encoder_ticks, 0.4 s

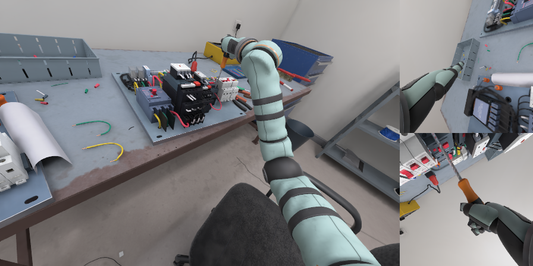R joints 81 51 4 88 32 -60 -61, 806 -410 250, 70 -69 16, 71 70 -10, 0, tips 41 67 70, 16 36 56, 6 34 57. L joints 138 64 -66 81 122 -126 73, 673 209 233, -4 27 -96, -99 15 8, 25, tips 47 -87 63, 22 -121 81, 3 -129 86. Torso joints 12. Base. Head -28 15. Camera 343 -43 317, 61 -46 -65, -41 -88 24
2971,2634,2090,3053,2411,1361,1351,0,41,67,70,16,36,56,6,34,57,3622,2782,1302,2964,3439,618,2881,25,47,-87,63,22,-121,81,3,-129,86,12,0,0,2048,1729,2219

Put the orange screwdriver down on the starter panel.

3037,2488,2075,3022,2012,1160,1550,0,34,73,64,15,38,50,6,38,49,3626,2778,1301,2960,3440,615,2881,25,47,-87,63,22,-120,81,3,-129,86,11,0,0,2048,1729,2220
